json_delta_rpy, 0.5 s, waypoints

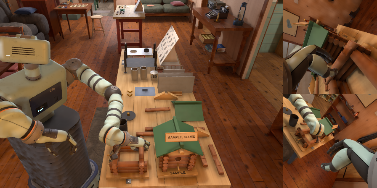R 529 -233 331, 0 0 -100, 71 71 0, 32, tips 13 17 104, 17 62 105, 3 62 105. L 654 57 100, 0 37 -93, -84 -50 -20, 28, tips 12 -19 104, 18 -59 105, 3 -60 105. Base. Camera 941 -458 836, -40 71 -58, 88 48 0

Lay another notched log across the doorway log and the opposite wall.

{"right": {"position": {"x": 0.0, "y": -0.2, "z": -0.1}, "thumb": {"thumb_x": -0.2, "thumb_y": 0.1, "thumb_z": 0.0}, "index": {"index_x": 0.0, "index_y": -0.4, "index_z": 0.0}, "middle": {"middle_x": 0.0, "middle_y": -0.4, "middle_z": -0.1}}, "left": {"position": {"x": -13.4, "y": 53.1, "z": 85.7}, "rotation": {"roll": -2.2, "pitch": 1.8, "yaw": -11.3}, "grip": 0.40, "thumb": {"thumb_x": 1.0, "thumb_y": 1.7, "thumb_z": 0.0}, "index": {"index_x": 0.0, "index_y": -2.8, "index_z": 0.0}, "middle": {"middle_x": 0.0, "middle_y": -2.2, "middle_z": 0.0}}}
